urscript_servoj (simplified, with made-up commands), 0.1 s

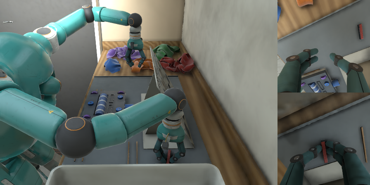R joints 93 56 -62 75 83 -91 -122, 604 -237 27, -1 -1 -100, -95 32 0, 11, tips 0 -13 145, 12 14 147, -12 15 149. L joints 108 91 -78 102 -77 87 8, 496 360 134, 0 -1 -100, 89 -45 1, 30, tips 0 24 145, 12 -23 146, -12 -22 146. Torso joints 401. Base. Camera 491 -807 606, 2 87 -49, 100 -2 0
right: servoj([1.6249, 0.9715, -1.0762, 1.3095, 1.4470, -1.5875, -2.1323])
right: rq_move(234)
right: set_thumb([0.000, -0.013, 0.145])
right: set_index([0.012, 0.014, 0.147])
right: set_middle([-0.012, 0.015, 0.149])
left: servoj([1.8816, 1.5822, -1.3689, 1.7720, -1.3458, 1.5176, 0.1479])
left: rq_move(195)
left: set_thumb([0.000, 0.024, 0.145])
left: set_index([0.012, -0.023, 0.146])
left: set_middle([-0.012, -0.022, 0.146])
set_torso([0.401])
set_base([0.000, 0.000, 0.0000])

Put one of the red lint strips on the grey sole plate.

right: servoj([1.6228, 0.9675, -1.0805, 1.3040, 1.4379, -1.5800, -2.1306])
right: rq_move(255)
right: set_middle([-0.012, 0.005, 0.146])
left: servoj([1.8825, 1.5796, -1.3688, 1.7686, -1.3458, 1.5191, 0.1475])
left: set_thumb([0.000, 0.023, 0.145])
set_base([0.000, 0.000, 0.0002])
